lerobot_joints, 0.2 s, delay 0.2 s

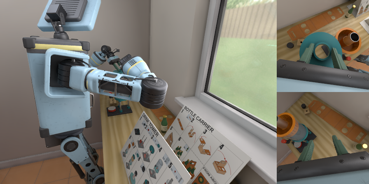R joints 82 48 -74 136 -122 73 49, 389 -93 325, 49 41 -77, 64 -77 -1, 54. L joints 38 43 -5 118 -102 97 -18, 431 266 335, 35 -54 -77, -84 -54 0, 50. Torso joints 520. Base. Camera -50 -870 641, 46 79 -40, 86 -51 -1
{"right_j1.pos": 82.0, "right_j2.pos": 47.8, "right_j3.pos": -73.6, "right_j4.pos": 136.4, "right_j5.pos": -122.0, "right_j6.pos": 73.2, "right_j7.pos": 49.1, "right_grip.pos": 49, "left_j1.pos": 37.9, "left_j2.pos": 43.4, "left_j3.pos": -5.2, "left_j4.pos": 118.4, "left_j5.pos": -101.8, "left_j6.pos": 97.3, "left_j7.pos": -17.6, "left_grip.pos": 45, "t1.pos": 520.5, "forward.pos": 0.0, "left.pos": 0.0, "turn_left.pos": 0.0}

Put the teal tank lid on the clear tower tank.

{"right_j1.pos": 82.0, "right_j2.pos": 47.9, "right_j3.pos": -73.5, "right_j4.pos": 136.3, "right_j5.pos": -121.9, "right_j6.pos": 73.1, "right_j7.pos": 48.9, "right_grip.pos": 49, "left_j1.pos": 47.4, "left_j2.pos": 40.9, "left_j3.pos": -16.6, "left_j4.pos": 126.3, "left_j5.pos": -100.2, "left_j6.pos": 97.0, "left_j7.pos": -4.7, "left_grip.pos": 36, "t1.pos": 520.7, "forward.pos": -0.1, "left.pos": 0.0, "turn_left.pos": 0.0}
